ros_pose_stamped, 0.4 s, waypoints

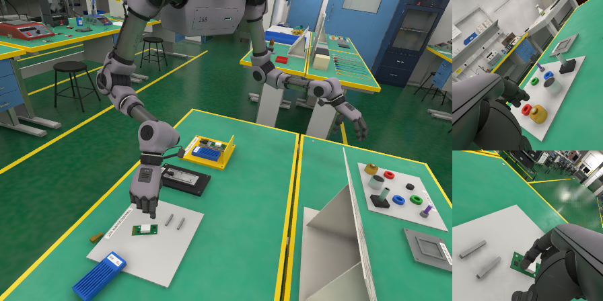R 325 -433 43, 0 0 -100, 68 -73 0, 18, tips 15 23 125, 22 69 126, 5 43 74, -11 40 66, -27 38 59. L 545 388 128, 25 6 -97, -97 8 -24, 96, tips 15 12 123, 26 -105 124, 5 -106 125, -16 -106 122, -40 -102 103. Base. Camera 816 -712 641, -54 63 -56, 70 70 11
right_pose: {position: {x: 0.3254, y: -0.4329, z: 0.0433}, orientation: {x: 0.931, y: 0.365, z: 0.000, w: 0.001}}
right_gripper: {position: 0.0178}
right_thumb: {thumb_x: 0.0151, thumb_y: 0.0235, thumb_z: 0.1246}
right_index: {index_x: 0.0224, index_y: 0.0691, index_z: 0.1255}
right_middle: {middle_x: 0.0050, middle_y: 0.0434, middle_z: 0.0743}
right_ring: {ring_x: -0.0113, ring_y: 0.0403, ring_z: 0.0656}
right_little: {little_x: -0.0271, little_y: 0.0377, little_z: 0.0591}
left_pose: {position: {x: 0.5454, y: 0.3885, z: 0.1278}, orientation: {x: -0.674, y: 0.727, z: -0.064, w: 0.113}}
left_gripper: {position: 0.0960}
left_thumb: {thumb_x: 0.0150, thumb_y: 0.0120, thumb_z: 0.1231}
left_index: {index_x: 0.0259, index_y: -0.1054, index_z: 0.1244}
left_middle: {middle_x: 0.0050, middle_y: -0.1062, middle_z: 0.1253}
left_ring: {ring_x: -0.0161, ring_y: -0.1063, ring_z: 0.1217}
left_little: {little_x: -0.0397, little_y: -0.1020, little_z: 0.1032}
base: {forward: 0.0000, left: 0.0000, turn_left: 0.000}

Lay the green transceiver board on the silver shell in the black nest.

right_pose: {position: {x: 0.3483, y: -0.4776, z: 0.0442}, orientation: {x: 0.940, y: 0.342, z: 0.001, w: -0.001}}
right_thumb: {thumb_x: 0.0152, thumb_y: 0.0236, thumb_z: 0.1247}
right_index: {index_x: 0.0225, index_y: 0.0691, index_z: 0.1255}
right_middle: {middle_x: 0.0050, middle_y: 0.0434, middle_z: 0.0744}
right_ring: {ring_x: -0.0116, ring_y: 0.0408, ring_z: 0.0653}
right_little: {little_x: -0.0271, little_y: 0.0376, little_z: 0.0589}
base: {forward: 0.0000, left: 0.0001, turn_left: 0.000}
